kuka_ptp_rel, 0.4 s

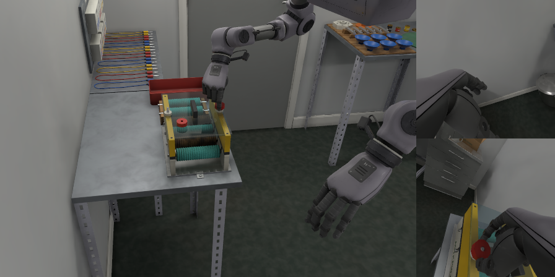R joints -34 19 131 37 -65 -37, 263 -248 176, 0 0 -100, 69 72 0, 14, tips 12 26 124, 22 67 125, 5 43 65, -12 41 58, -27 38 53. L joints -39 63 132 17 -50 51, 355 387 285, 0 0 -100, -100 0 0, 96, tips 15 12 123, 26 -105 124, 5 -106 125, -16 -106 122, -40 -102 103. Torso joints 717. Base. Camera 840 729 836, -39 -71 -58, -88 47 2

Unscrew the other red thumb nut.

R: PTP_REL {A1 7.59, A2 4.77, A3 -3.70, A4 15.04, A5 -13.68, A6 -21.12}
R: GRIP(0.4)
R: SET_thumb({thumb_x 1.0, thumb_y 0.0, thumb_z 0.1})
R: SET_middle({middle_x 0.0, middle_y 1.0, middle_z -1.7})
R: SET_ring({ring_x -0.2, ring_y 1.3, ring_z -2.0})
R: SET_little({little_x 0.0, little_y 0.6, little_z -1.1})
L: PTP_REL {A1 -0.17, A2 0.26, A3 -0.02, A4 -0.12, A5 0.15, A6 0.31}
